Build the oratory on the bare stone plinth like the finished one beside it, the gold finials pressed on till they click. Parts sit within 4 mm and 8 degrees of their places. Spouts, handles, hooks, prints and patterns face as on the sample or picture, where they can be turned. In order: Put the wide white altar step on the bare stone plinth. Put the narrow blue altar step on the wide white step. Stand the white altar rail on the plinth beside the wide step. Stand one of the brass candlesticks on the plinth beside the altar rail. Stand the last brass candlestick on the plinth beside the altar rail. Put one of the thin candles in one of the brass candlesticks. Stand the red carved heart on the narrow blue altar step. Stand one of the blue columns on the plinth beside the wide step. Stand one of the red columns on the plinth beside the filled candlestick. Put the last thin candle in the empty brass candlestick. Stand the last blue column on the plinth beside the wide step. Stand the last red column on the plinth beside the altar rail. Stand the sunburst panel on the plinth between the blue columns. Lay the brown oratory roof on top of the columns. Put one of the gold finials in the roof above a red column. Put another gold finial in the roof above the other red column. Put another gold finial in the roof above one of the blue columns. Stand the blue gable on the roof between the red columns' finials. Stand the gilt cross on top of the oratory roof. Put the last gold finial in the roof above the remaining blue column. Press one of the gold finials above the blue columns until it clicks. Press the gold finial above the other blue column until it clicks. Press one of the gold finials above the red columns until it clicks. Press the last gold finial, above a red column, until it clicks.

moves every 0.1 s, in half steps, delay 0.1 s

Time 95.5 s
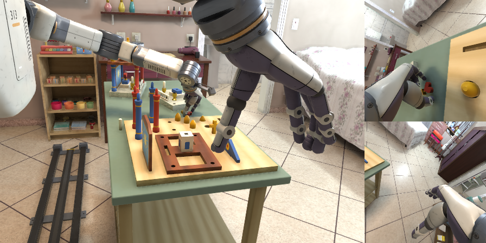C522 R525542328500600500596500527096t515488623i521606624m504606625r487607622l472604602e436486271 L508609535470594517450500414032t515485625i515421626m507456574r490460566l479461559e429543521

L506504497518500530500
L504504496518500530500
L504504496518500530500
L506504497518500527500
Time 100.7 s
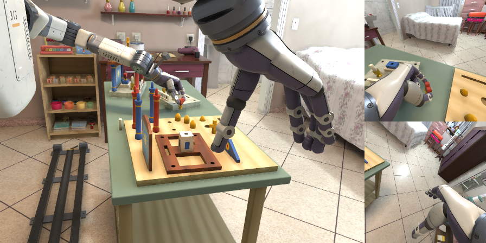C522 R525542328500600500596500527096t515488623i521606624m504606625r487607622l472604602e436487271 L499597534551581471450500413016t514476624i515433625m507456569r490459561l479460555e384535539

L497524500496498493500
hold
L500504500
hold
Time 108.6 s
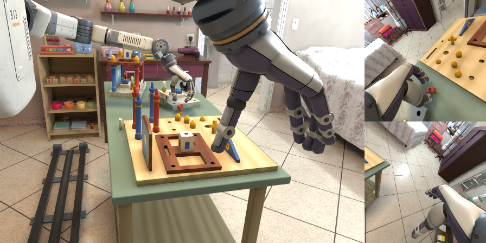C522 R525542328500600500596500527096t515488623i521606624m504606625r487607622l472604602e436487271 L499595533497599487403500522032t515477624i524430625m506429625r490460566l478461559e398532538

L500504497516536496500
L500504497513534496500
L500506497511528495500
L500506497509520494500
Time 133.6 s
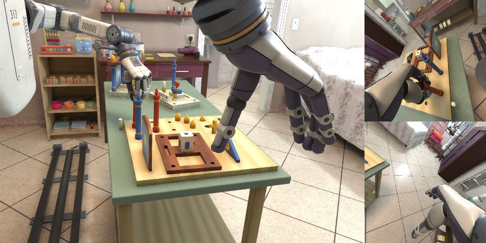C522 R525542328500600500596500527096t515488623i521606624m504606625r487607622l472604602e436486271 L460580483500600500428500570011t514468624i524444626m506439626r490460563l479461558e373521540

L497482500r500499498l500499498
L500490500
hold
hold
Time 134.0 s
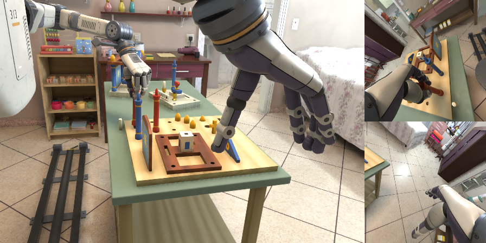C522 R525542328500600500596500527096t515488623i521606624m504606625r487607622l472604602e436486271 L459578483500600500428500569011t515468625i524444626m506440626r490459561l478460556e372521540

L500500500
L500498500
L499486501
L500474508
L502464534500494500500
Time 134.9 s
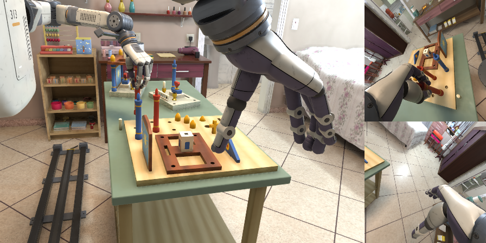C522 R525542328500600500596500527096t515488623i521606624m504606625r487607622l472604602e436486271 L460570497500600500422500562011t515468625i524444626m506440626r490459561l478460556e365516539

L506488616500474500500
L508490615500474500500
L508490615500476500500
L506490616500476500500
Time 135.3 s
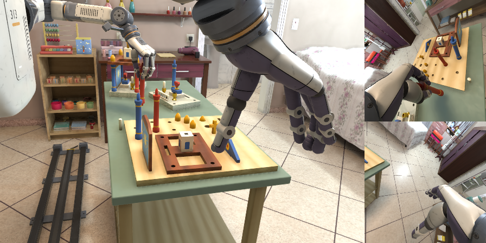C522 R525542328500600500596500527096t515488623i521606624m504606625r487607622l472604602e436486271 L462567520500600500412500547011t515468625i524444626m506440626r490459561l478460556e360514538

L505490615501476501500
L508490615503476500500
L509490613503476500500
L508490615500474500500
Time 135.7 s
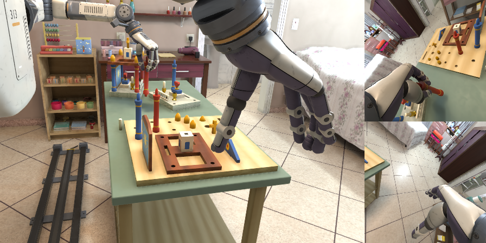C522 R525542328500600500596500527096t515488623i521606624m504606625r487607622l472604602e436486271 L463565540500600500406500534011t515468625i524444626m506440626r490459561l478460556e361514538

L506490613500474500500
L508492615500476500500
L508496615503476500500
L506504613503476500500
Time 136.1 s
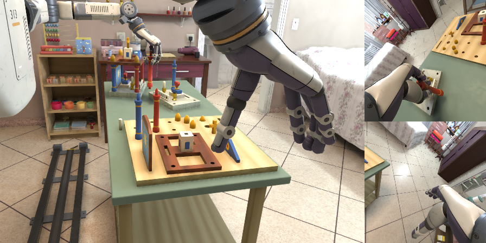C522 R525542328500600500596500527096t515488623i521606624m504606625r487607622l472604602e436486271 L464563566500600499401500516011t515468625i524444626m506440626r490459561l478460556e368517540

L507514608503476500500e547512508
L507534585500482500500
L505546559500486500500
L501552530
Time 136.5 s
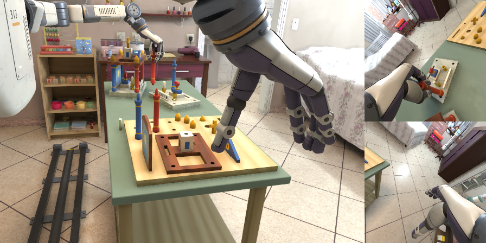C522 R525542328500600500596500527096t515488623i521606624m504606625r487607622l472604602e436486271 L465567586500600499400500501011t515468625i524444626m506440626r490459561l478460556e377521540

L500544511
L500524500503500500500
hold
L501500499
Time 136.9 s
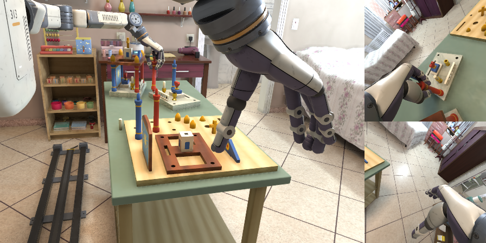C522 R525542329500600500596500527096t515488623i521606624m504606625r487607622l472604602e436486271 L465575588500600499400500499011t515468625i524444626m506440626r490459561l478460556e378522540

hold
hold
L500500500
hold
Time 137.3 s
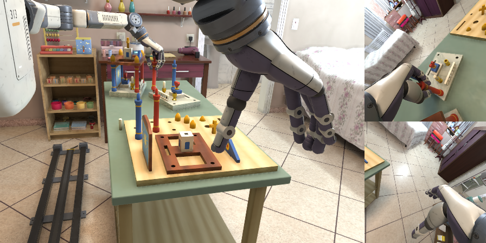C522 R525542328500600500596500527096t515488623i521606624m504606625r487607622l472604602e436486271 L466575588500600500400500499011t515468625i524444626m506440626r490459561l478460556e378522540

L501502501
L503506503
L503506503
hold
hold
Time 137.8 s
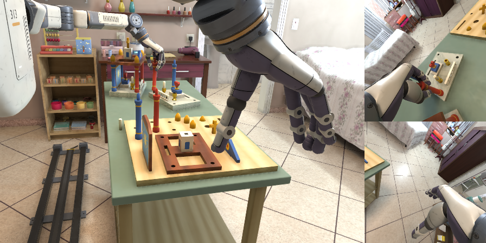C522 R525542328500600500596500527096t515488623i521606624m504606625r487607622l472604602e436486271 L466576589500600500400500499011t515468625i524444626m506440626r490459561l478460556e379522540

hold
L500502500
L501504501
L501506501
L500504500
L499506499
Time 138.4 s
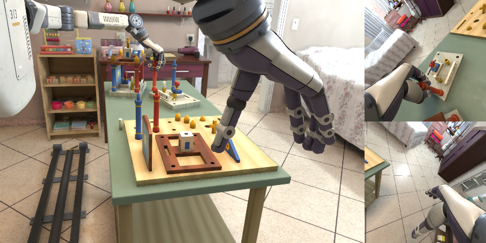C522 R525542328500600500596500527096t515488623i521606624m504606625r487607622l472604602e436486271 L466577589500600500400500499011t515468625i524444626m506440626r490459561l478460556e379523540

L499506499
L500506500
hold
hold
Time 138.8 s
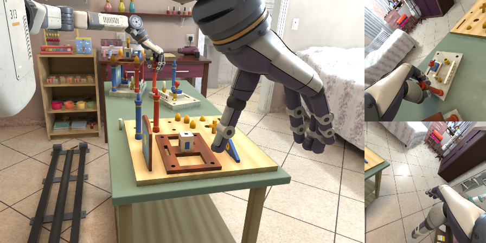C522 R525542328500600500596500527096t515488623i521606624m504606625r487607622l472604602e436486271 L466577589500600500400500499011t515468625i524444626m506440626r490459561l478460556e379523540

hold
L499506499
L497510497
L497510497
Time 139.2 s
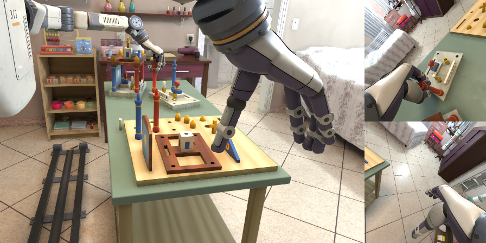C522 R525542328500600500596500527096t515488623i521606624m504606625r487607622l472604602e436486271 L466579588500600500400500499011t515468625i524444626m506440626r490459561l478460556e379523540

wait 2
Lt500496499m500502499
Lt500499500i500501500m500501500
L500500500t500501500i500499500m500499500
Lt500503500i500496500m500497500
Lt500505500i500494500m500494500
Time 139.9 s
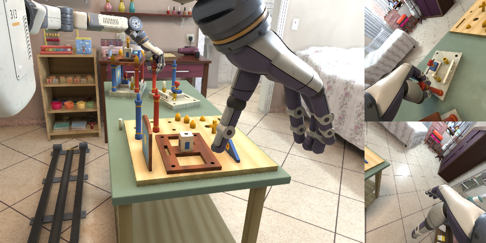C522 R525542328500600500596500527096t515488623i521606624m504606625r487607622l472604602e436486271 L466579588500600500400500499013t515470625i524443626m506439626r490459561l478460556e379523540

Lt500509499i500486499m500489499r500500502l500500502
Lt500506500i500489500m500493500
Lt500503500i500493500
Lt500499500r499500502l500500502
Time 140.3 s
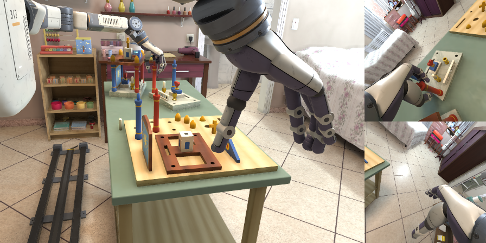C522 R525542328500600500596500527096t515488623i521606624m504606625r487607622l472604602e436486271 L466579588500600500400500499032t515477625i524431625m506430625r491459563l478460557e379523540

hold
Lr500500502
Ll501501501
L500496500r500501501
L500482500r500501501
L500464500
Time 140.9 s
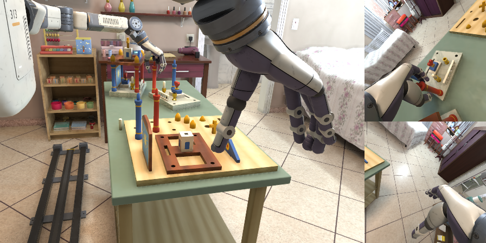C522 R525542328500600500596500527096t515488623i521606624m504606625r487607622l472604602e436486271 L466579588500600500400500499031t515476625i524430626m506430626r490459566l479461560e378523540

L500438500
L499416496500502500500
L496404476500508500500
L490412452500518500500
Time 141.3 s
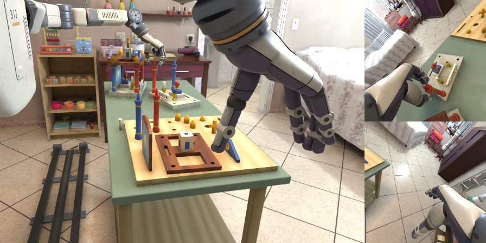C522 R525542329500600500596500527096t515488623i521606624m504606625r487607622l472604602e436486271 L466568588500600500400500499031t515476625i524430626m506430626r490460566l479461560e378521540

L483444425500528500500
L480484405500536500500
L478518394499540501500
L478536391497542500500
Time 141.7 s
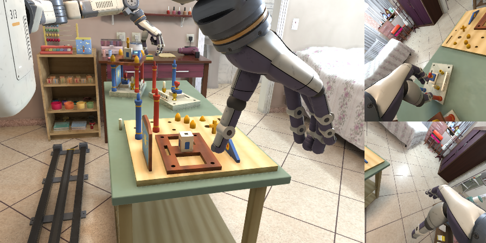C522 R525542328500600500596500527096t515488623i521606624m504606625r487607622l472604602e436486271 L462556572500600501402500520031t515476625i524430626m506430626r490460566l479461560e368517540

L478544391497542500500
L478546391499542499500
L476546392499540499500
L477548389499540501500
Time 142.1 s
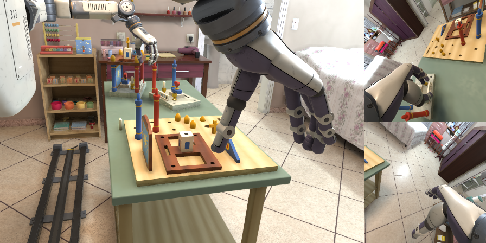C522 R525542328500600500596500527096t515488623i521606624m504606625r487607622l472604602e436486271 L458565550500600501412500547031t515476625i524430626m506430626r490460566l479461560e360514538

L478548391499540501500
L478546394499540501500
L478546394497542500500
L476546392497542500500
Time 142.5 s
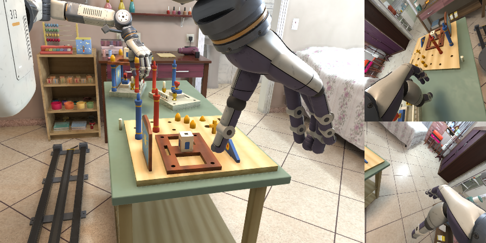C522 R525542328500600500596500527096t515488623i521606624m504606625r487607622l472604602e436486271 L453574529500600501428499569031t515476625i524430626m506430626r490460566l479461560e359513538

L478546391499542499500
L478546394500540500500
L479546395500538500500
L479548398500538500500
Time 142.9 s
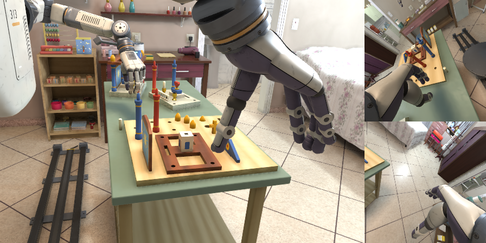C522 R525542328500600500596500527096t515488623i521606624m504606625r487607622l472604602e436486271 L449583507500600501450500587031t515476625i524430626m506430626r490460566l479461560e362516538

L482550409500534500500
L484548426499528501500
L491544453497518500500
L495540474499510499500
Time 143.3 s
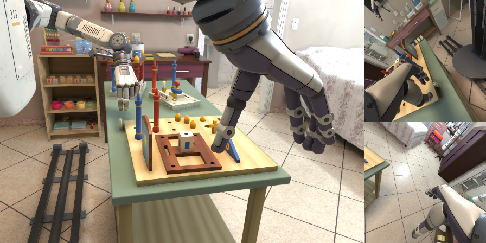C522 R525542328500600500596500527096t515488623i521606624m504606625r487607622l472604602e436486271 L446592491500600501469499595031t515476625i524430626m506430626r490460566l479461560e368520539

L497524491e510504502
L499510499e504496501
hold
hold
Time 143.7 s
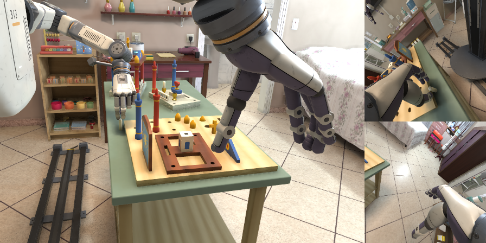C522 R525542328500600500596500527096t515488623i521606624m504606625r487607622l472604602e436486271 L445597488501600500473500596031t515476625i524430626m506430626r490460566l479461560e370522540

hold
L500508500t500494500i500506500m500506500
L500516500500500503500
L500524500t500494500i500506500m500506500
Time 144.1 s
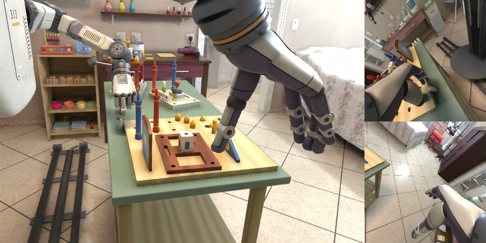C522 R525542328500600500596500527096t515488623i521606624m504606625r487607622l472604602e436486271 L445599488500600500473500596022t515472625i524434626m506434626r490460566l479461560e371523540

L500526500t500495500i500506500m500506500
L500522500t500495500i500506500m500506500
L500516500t500495500i500506500m500506500
Lt500495500i500507500m500506500
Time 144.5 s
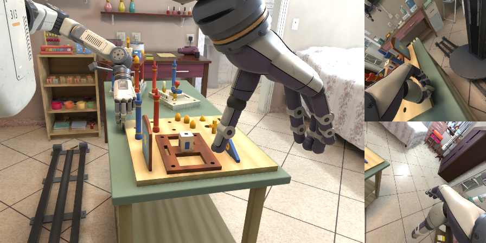C522 R525542328500600500596500527096t515488623i521606624m504606625r487607622l472604602e436486271 L445603488499600500473500596011t515467625i524440626m506440626r490460566l479461560e372524540

Lt500495500i500507500m500506500
Lt500500499i500507499m500504499
Lt501495498i499502498m500502498r500500499l500500499
Lr500500498l500500498
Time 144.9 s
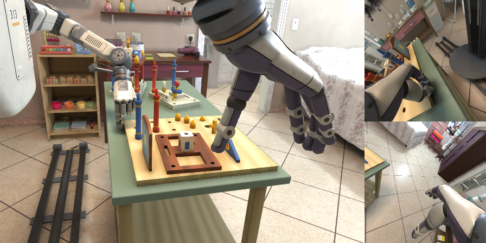C522 R525542328500600500596500527096t515488623i521606624m504606625r487607622l472604602e436486271 L445603488499600500473500596005t515466625i524447626m506445626r490460566l479461559e372524540

L500494500r500500497
L500482500l500500498
L506464509500498500500
L514448520500494500500t500496499r500499498l500499498
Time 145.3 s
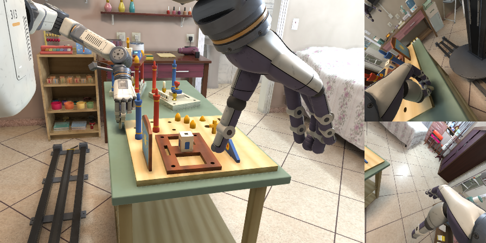C522 R525542328500600500596500527096t515488623i521606624m504606625r487607622l472604602e436486271 L445601488499600500473500596005t515464624i524444625m506444625r490460563l479461557e372524540

L528444543500488500500
L540452567500480500500
L551462584500474500500
L555474592500472500500
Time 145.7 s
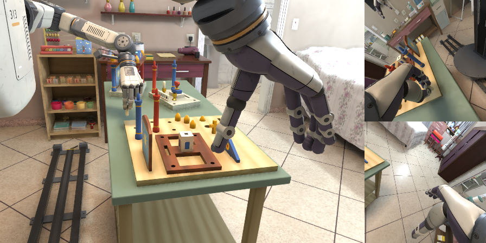C522 R525542328500600500596500527096t515488623i521606624m504606625r487607622l472604602e436486271 L452590500499600500461500592005t515464624i524444625m506444625r490459561l478460556e370521540

L559482593500472500500
L559486593500474500500
L558486594500472500500
L558488594501472499500
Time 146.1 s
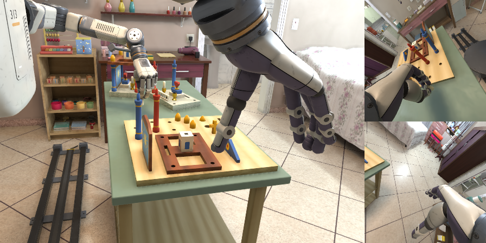C522 R525542328500600500596500527096t515488623i521606624m504606625r487607622l472604602e436486271 L464587519499600499444500583005t515464624i524444625m506444625r490459561l478460556e374523540

L558488594503472500500
L558488594503472500500e542508501
L559486596500472500500e550506499
L559486596500472500500
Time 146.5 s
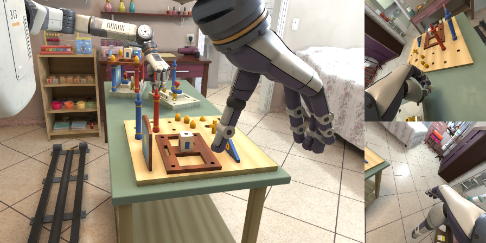C522 R525542328500600500596500527096t515488623i521606624m504606625r487607622l472604602e436486271 L476584538500600499429500570005t515464624i524444625m506444625r490459561l478460556e383525540

L556490593500472500500
L556494593503472500500
L552498586503474500500
L545506573503478500500
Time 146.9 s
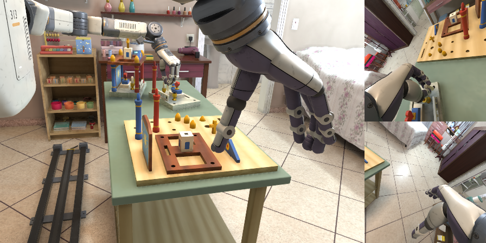C522 R525542328500600500596500527096t515488623i521606624m504606625r487607622l472604602e436486271 L485582555499600499418500558005t515464624i524444625m506444625r490459561l478460556e393527539

L533514554501484499500
L521526533501490499500
L508524514
hold
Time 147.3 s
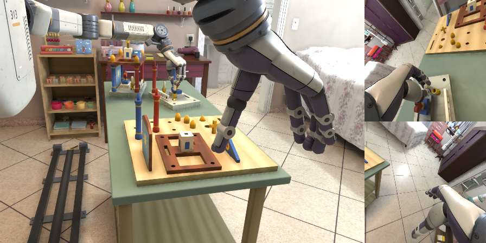C522 R525542328500600500596500527096t515488623i521606624m504606625r487607622l472604602e436486271 L491586564500600499413500549005t515464624i524444625m506444625r490459561l478460556e404530537

L501504501
L500500500
hold
L500500500501500501500
L499502499506500503500
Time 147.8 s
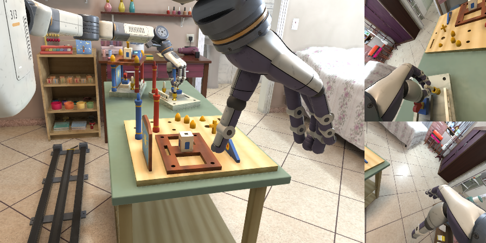C522 R525542328500600500596500527096t515488623i521606624m504606625r487607622l472604602e436486271 L492587564500600499413500549005t515464624i524444625m506444625r490459561l478460556e404530536

L499504496508500503500
L497506497
L499508499
L500508500
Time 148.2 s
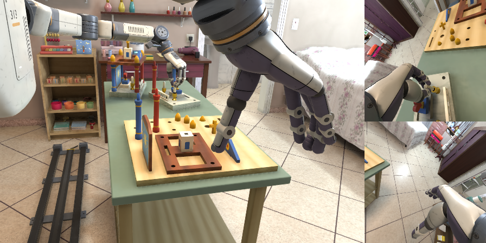C522 R525542328500600500596500527096t515488623i521606624m504606625r487607622l472604602e436486271 L491588564498600504413497549005t515464624i524444625m506444625r490459561l478460556e403530537

L501506499
L500506500
L500508500
hold
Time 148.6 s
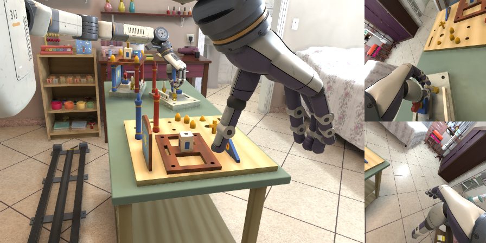C522 R525542328500600500596500527096t515488623i521606624m504606625r487607622l472604602e436486271 L491589564498600503413497549005t515464624i524444625m506444625r490459561l478460556e403530537

hold
hold
L500508500t500494498
L500514500t500489497i499505499m500504499r500500499l501500499
